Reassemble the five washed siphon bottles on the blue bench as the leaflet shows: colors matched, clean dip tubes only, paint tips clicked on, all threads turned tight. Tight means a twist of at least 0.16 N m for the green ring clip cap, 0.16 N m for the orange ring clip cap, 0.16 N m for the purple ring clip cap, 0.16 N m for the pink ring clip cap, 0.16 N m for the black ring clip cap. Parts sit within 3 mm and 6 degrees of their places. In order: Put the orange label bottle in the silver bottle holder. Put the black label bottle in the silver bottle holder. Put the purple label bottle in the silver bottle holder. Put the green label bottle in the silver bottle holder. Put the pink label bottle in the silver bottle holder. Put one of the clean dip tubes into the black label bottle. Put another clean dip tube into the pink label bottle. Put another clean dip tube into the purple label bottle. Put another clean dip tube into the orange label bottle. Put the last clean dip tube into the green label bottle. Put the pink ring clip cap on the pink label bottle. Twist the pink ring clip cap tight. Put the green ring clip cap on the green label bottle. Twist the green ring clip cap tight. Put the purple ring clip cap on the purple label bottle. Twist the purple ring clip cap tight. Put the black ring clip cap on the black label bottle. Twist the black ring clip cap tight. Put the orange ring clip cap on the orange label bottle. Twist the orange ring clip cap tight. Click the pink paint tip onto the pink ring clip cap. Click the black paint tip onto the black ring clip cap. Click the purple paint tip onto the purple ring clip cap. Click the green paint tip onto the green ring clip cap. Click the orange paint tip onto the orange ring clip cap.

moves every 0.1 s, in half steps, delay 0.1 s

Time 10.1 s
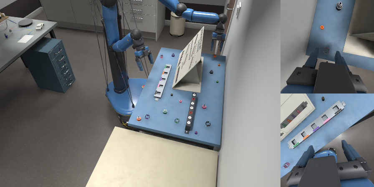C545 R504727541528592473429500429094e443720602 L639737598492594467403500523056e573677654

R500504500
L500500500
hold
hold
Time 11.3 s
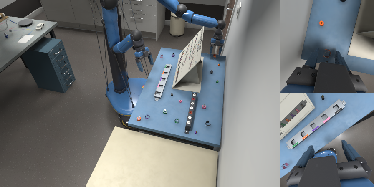C545 R504728541528592473429500429094e444723601 L639748597492594466403500523056e574679654

L499500502500498500460
L500500500500498500460
L500500500500500500460
hold
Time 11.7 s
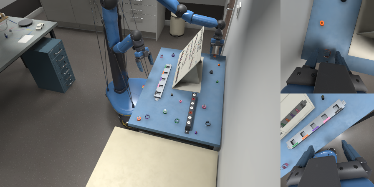C545 R504728541528592473429500429094e444723601 L639748598493594466403500522056e574679654

hold
L500498500500500500460
hold
hold
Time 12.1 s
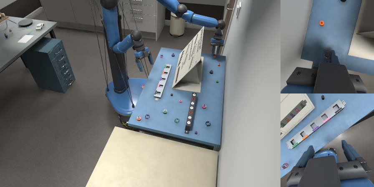C545 R504728541528592473429500429094e444723601 L639748598493594466403500523023e574679654

hold
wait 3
L493482505500498500500
L483466512497494500500
L467470525494488501500
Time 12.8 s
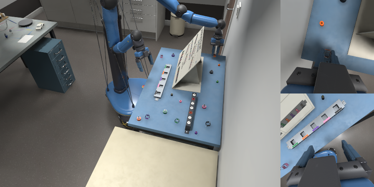C545 R504728541528592473429500429094e444723601 L639747598493594466402500522023e573681654

L455478533493484502500
L449482538493480502500
L438484545493476502500
L426484553490474502500
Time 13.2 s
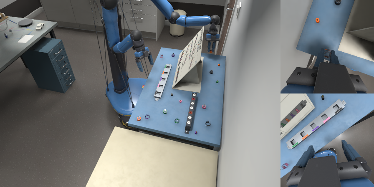C545 R504728541528592473429500429094e444723601 L630741604497592461401501510023e561698662

L421482557489472501500
L418480560489470501500
L415480557489470501500
L410482548490474500500
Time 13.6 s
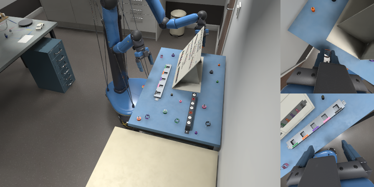C545 R504728541528592473429500429094e444723601 L611736618508588454401501485023e536717676

L407482533491480498500
L401484518493486499500
L399486495494494501500
L399488472497504500500
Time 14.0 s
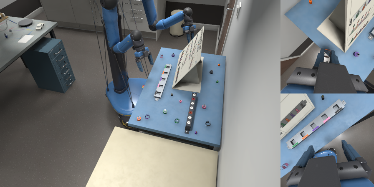C545 R504728541528592473429500429094e444723601 L590732624516585450404501472023e516722684

L405492452502512501500
L415496436503520503500
L424500426506526502500
L430502418506528502500
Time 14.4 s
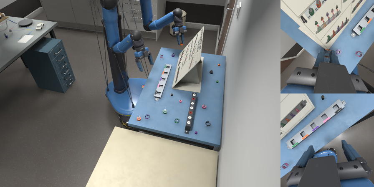C545 R504728541528592473429500429094e443723601 L572731614511586450402501480023e512723684

L434502413506528502500
L436502410506528502500
L439506410507528501500
L442510409508526499500
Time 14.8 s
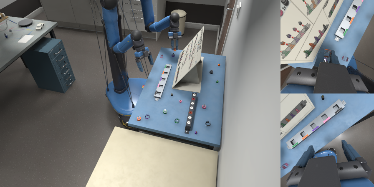C545 R504728541528592473429500429094e444723601 L556731593499589454400500503023e516721673

L449512407507524501500
L453514405506522499500
L460518403507518498500
L466522403507514498500
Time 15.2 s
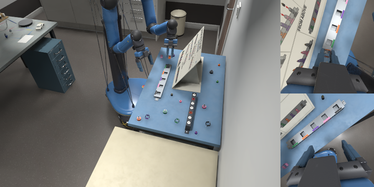C545 R504728541528592473429500429094e444723601 L545735573492592461402500520023e519716658

L472524411507514498500
L477524420506512499500
L484524441504508498500
L489522463501504498500
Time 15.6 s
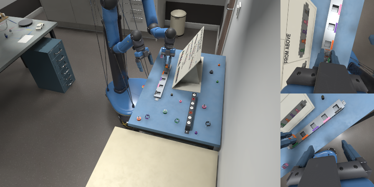C545 R504728541528592473429500429094e443723601 L539740554490594467404500529023e520710644

L494514482
hold
L500500500
hold
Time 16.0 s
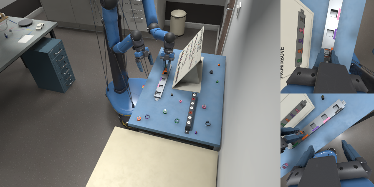C545 R504728541528592473429500429094e444723601 L538743551490594467405500530023e520709643

hold
L500502500
L500504500501502498500
L500506500
L500508500500500500500
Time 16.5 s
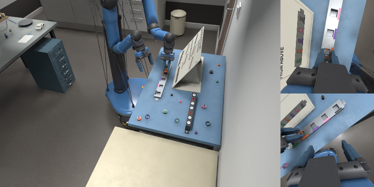C545 R504728541528592473429500429094e444723601 L538743551490594467405501531023e520709643

L500510500
L500510500
L500510500
L500512500
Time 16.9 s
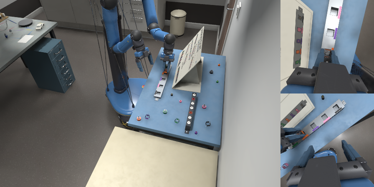C545 R504728541528592473429500429094e444723601 L538746551490594467405500531023e520709644

L500510500
L500506500
hold
L500502500
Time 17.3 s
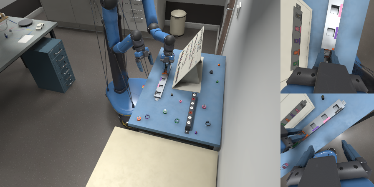C545 R504728541528592473429500429094e444723601 L538747551490594467405500531023e520709644

hold
hold
L500502500500500500512
hold
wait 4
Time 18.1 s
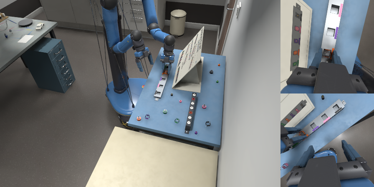C545 R504728541528592473429500429094e443723601 L538748550490594467405500531035e520710644

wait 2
L500476500
L498452499500500500506
L498426499493500502500
L498408496488500506500
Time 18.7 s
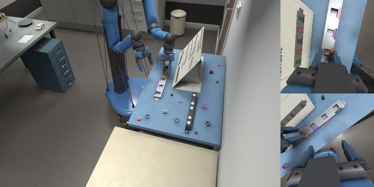C545 R504728541528592473429500429094e444723601 L538743550490594467405500531035e520709643

L498398496482500506500
L498396496479500506500
L498396496481500508500
L498396493481500508500
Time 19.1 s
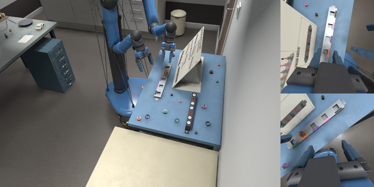C545 R504728541528592473429500429094e443723601 L538721550486588455405501531041e522708642

L498396493478502508500
L498394496478502508500
L498396496479500506500
L498396496479500506500
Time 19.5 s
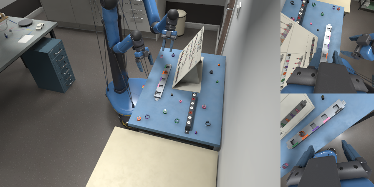C545 R504728541528592473429500429094e444723601 L538694548481578440405500531041e527703637

L498406496481500508500
L498418496484500507500
L500438497489500504500
L500460497493500502500
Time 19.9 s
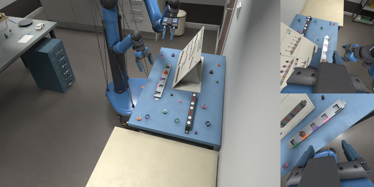C545 R504728541528592473429500429094e444723601 L537675548478568430405500531041e531698632

L498480499
L500492500497500500500
hold
hold
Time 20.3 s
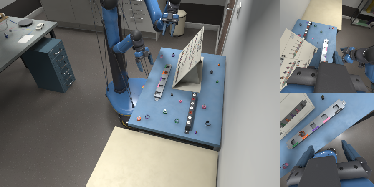C545 R504728541528592473429500429094e444723601 L537671547477566429405500531041e531697632

hold
B500497502
B500491507
B499484512
B499478516
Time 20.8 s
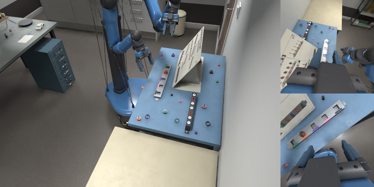C545 R505728541528592473430500428094e443723600 L538671547478566428405500530041e531697631

B499472520
B499467524
B499462528
B499458532
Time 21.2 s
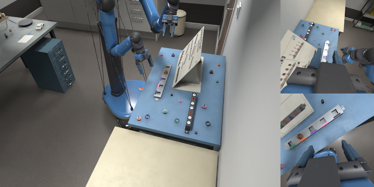C545 R504728534530592475435500424094e440723589 L537671542482566427403500524041e525697626

L498500499 B499454535
B499450537
B499448538
B499446540
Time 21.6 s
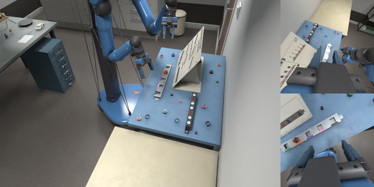C545 R506728521532592479444500417094e435723565 L537671533491566425401500512041e514697613

B500445541
B500445541
B499445540
B499446540
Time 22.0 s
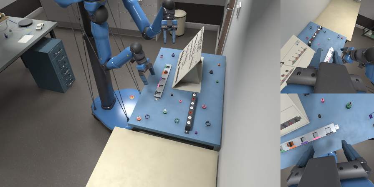C545 R509728509535592482454500411094e433723548 L539671524500566425400500501041e508697603

B499449538
B499452536
B499455534
B499459530
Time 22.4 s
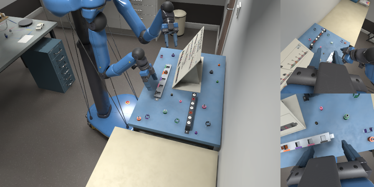C545 R513728496536592487465501406094e434723526 L541671515508566426401500489041e501697590

B499464527
B499469523
B499474519
B499480515
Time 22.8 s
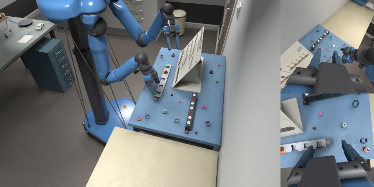C545 R518728488537592490473501404094e436723511 L544671509515566427402500481041e498697580

B499487510
B500493505
hold
hold
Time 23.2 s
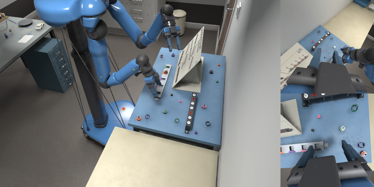C545 R520728484538592491476501403094e437723505 L545671507517566427403500477041e497697576

hold
hold
hold
R517502485500500503462
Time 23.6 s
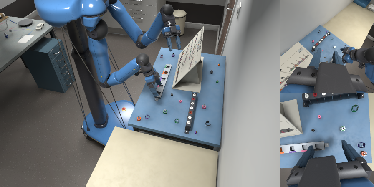C545 R520728485538592491476500403094e437723505 L545671507517566427403500477041e497697576

R540504470
R561508457501502506500
R575510445502504507500
R580510439502504507500
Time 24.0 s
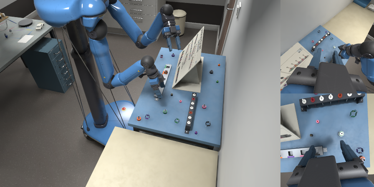C545 R528729479535593491475500403077e447723502 L545671507517566427403500477041e497697576

R580508436502502507500
R582508437502502507500
R582508437501502506500
R582508437501502506500
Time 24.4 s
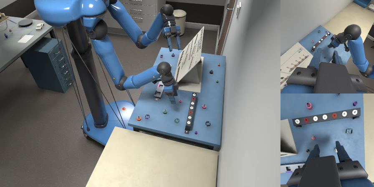C545 R546731465529595493473501404056e466719494 L545671507517566427403500477041e497697576

R583510439501502508500
R583510439502502507500
R582508437501504506500
R582508437501504506500
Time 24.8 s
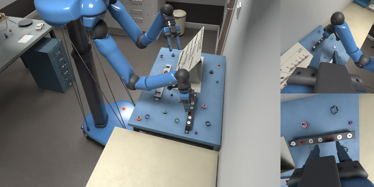C545 R564734451523597494472501404056e484709485 L545671507517566427403500477041e497697576

R582508440501502506500
R575510445501502506500
R565512452502502504500
R545514467
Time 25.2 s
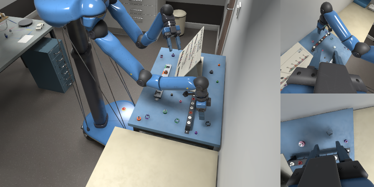C545 R582736438517598495470500405056e501693475 L545671507517566427403500477041e497697576

R526514480500500500500
R512510492
hold
R502500501
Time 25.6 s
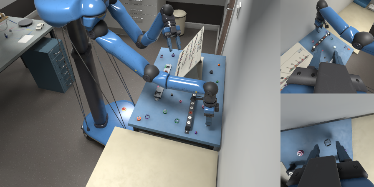C545 R589739433516599495470501405056e508682471 L545671507517566427403500477041e497697576

hold
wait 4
R499498502
hold
hold
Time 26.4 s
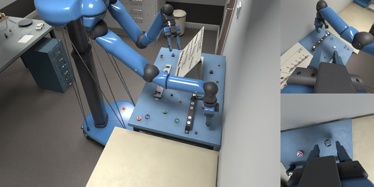C545 R589739433516599495470500405056e508682471 L545671507517566427403500477041e497697576

R500502500499492502500
R500504500499482502500
R500504500500476500500
R498506499500472500500
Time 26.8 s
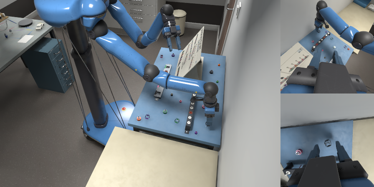C545 R589740433516599496478500402056e508682471 L545671507517566427403500477041e497697576

R498508499500474500500
R498510499500478500500
R498518499500486500500
R497528500500492500500
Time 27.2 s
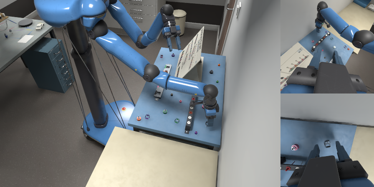C545 R589743433516599499497500400056e508680469 L545671507517566427403500477041e497697576

R499532502
R500530500
R500516500
hold
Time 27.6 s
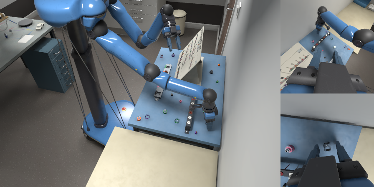C545 R589749433516599500499500400056e509679469 L545671507517566427403500477041e497697576

hold
R500498500500500500460
R500500500500500500460
R500500500500500500460
hold
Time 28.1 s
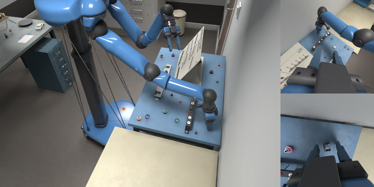C545 R589749433516599500499500400056e509679469 L545671507517566427403500477041e497697576

hold
R500498500500500500460
R500498500500500500472
hold
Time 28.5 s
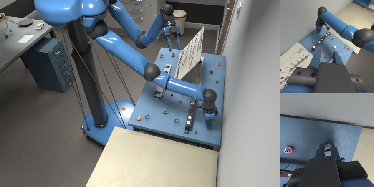C545 R589749433516599500499500400023e509679469 L545671507517566427403500477041e497697576

hold
hold
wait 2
R497496500 L500496500
R497486500e496494502 L500488500e500488500
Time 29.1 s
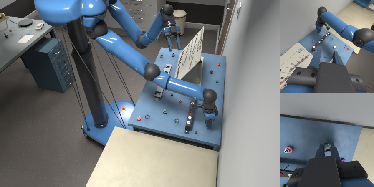C545 R589749433516599500499500400022e509680469 L545671507517566427403500477041e497697576

R500474500e500476500 L499474502e499474502
R500462500e500464500 L499462502e500464500
R499452502e499466502 L497452500e503458497
R499452502e497466500 L497452500e503456497
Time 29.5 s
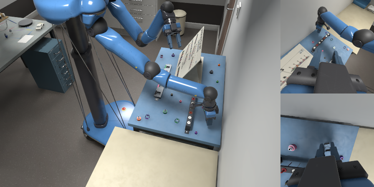C545 R589744433516599500499500400022e509675469 L545666507517566427403500477041e497692576

R499460502e499464502 L499460502e500460500
R500462500e500462500 L500464500e499462502
R500464500e500462500 L500464500e499464502
R500462500e500464500 L500462500e500462500
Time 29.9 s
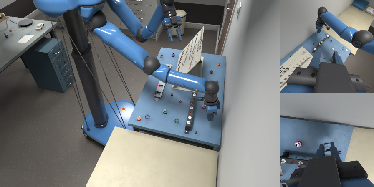C545 R589734433516599500499500400022e508667469 L545656507517566427403500477041e497683576

R500462500e500464500 L500464500e500464500
R498464499e500464500 L499466502e499464502
R497464500e499464502 L499464502e499464502
R499460502e499464502 L500460500e500460500
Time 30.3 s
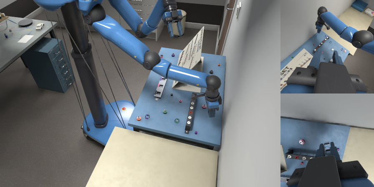C545 R589726433516599500499500400022e509659469 L545648507517566427403500477041e498675576

R500460500e500462500 L498460499e500462500
R500464500e500462500 L497462500e499464502
R500464500e500462500 L499464502e499464502
R500464500e500462500 L500466500e499464502
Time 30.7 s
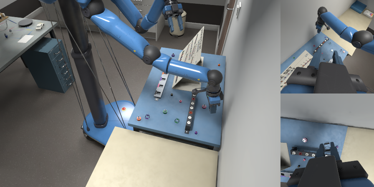C545 R589717433516599500499500400022e508648469 L545638507517566427403500477041e497664576

R500470500e500462500 L500470500e495468503
R500480500e500468500 L499482502e493476505
Re499484502
L500498500
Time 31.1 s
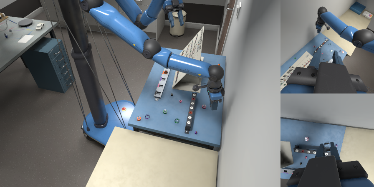C545 R589711433516599500499500400022e509642469 L545633507517566427403500477041e496660576

R500500500
hold
hold
R485504516500502500500
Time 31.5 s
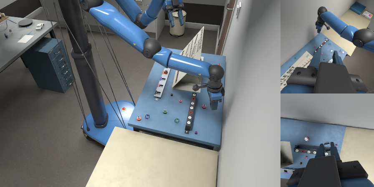C545 R589711433516599500499500400022e509642469 L545633507517566427403500477041e497660576

R467512535500504500500
R447522552500506500500
R434526565500508500500
R429530571500510500500
